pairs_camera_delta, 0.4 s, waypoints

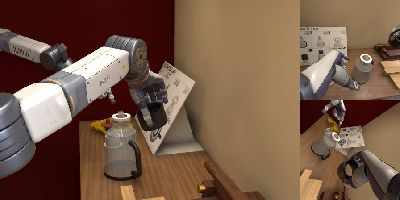R 1 37 870, 30 88 38, 6 -41 91, 63, tips 15 9 125, 21 87 125, 5 87 125, -12 80 121, -28 82 109. L -174 8 1123, 28 91 -32, -92 16 -35, 62, tips 15 6 125, 15 -99 125, 7 -43 74, -10 -40 66, -21 -39 59. Base. Camera 541, -2 -96 -29

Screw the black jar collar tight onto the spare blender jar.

R: position x=+0 y=-1 z=+2 rotation rx=-0.3 ry=-0.5 rz=-0.1 grip=-14 thumb thumb_x=+1 thumb_y=+42 thumb_z=-10 index index_x=-2 index_y=-24 index_z=-3 middle middle_x=+1 middle_y=-16 middle_z=-3 ring ring_x=+1 ring_y=-4 ring_z=+0 | L: position x=+1 y=+35 z=+9 rotation rx=-15.5 ry=-11.1 rz=-12.6 grip=+1 index index_x=+0 index_y=-1 index_z=+0 middle middle_x=+0 middle_y=+0 middle_z=+0 ring ring_x=+0 ring_y=+0 ring_z=+0 little little_x=-1 little_y=+0 little_z=+0 | base forward=+0 left=+0 turn_left=+0.0
